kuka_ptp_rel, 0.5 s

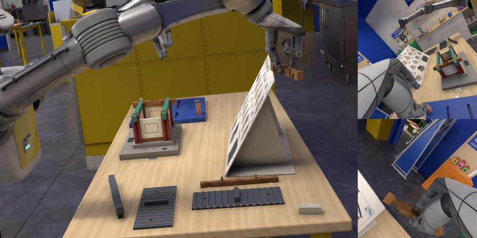R joints 110 47 -90 65 96 -63 33, 836 -173 290, 1 0 -100, 98 18 1, 3, tips 16 36 134, 17 62 136, 7 49 68, -11 47 60. L joints 63 93 -39 54 142 -104 -71, 527 621 239, 10 -26 -96, -33 90 -28, 22, tips 14 -24 134, 17 -78 135, 7 -47 80, -11 -43 71. Torso joints 527. Base. Camera 558 -1387 536, 0 96 -27, 99 -3 -11

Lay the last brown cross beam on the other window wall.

R: PTP_REL {A1 0.44, A2 4.98, A3 1.80, A4 21.58, A5 -0.59, A6 5.42, A7 2.55}
R: GRIP(0.0)
L: PTP_REL {A1 0.10, A2 -0.09, A3 0.00, A4 -0.16, A5 -0.10, A6 -0.11, A7 0.01}
L: GRIP(21.9)
